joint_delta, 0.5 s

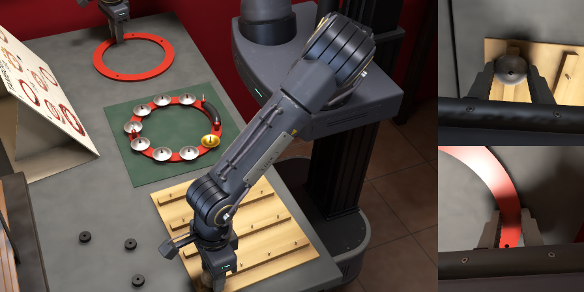R joints 23 39 -8 99 -22 34 -24, 431 -402 813, 0 1 -100, 22 -97 0, 25. L joints 42 44 13 81 -35 50 -9, 468 485 829, 0 0 -100, 5 -100 0, 43. Torso joints 529. Camera 681 1041 1766, -27 -66 -70, -93 37 0

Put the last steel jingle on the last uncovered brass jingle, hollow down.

R485438508505508561494475 L471415506563519530534496
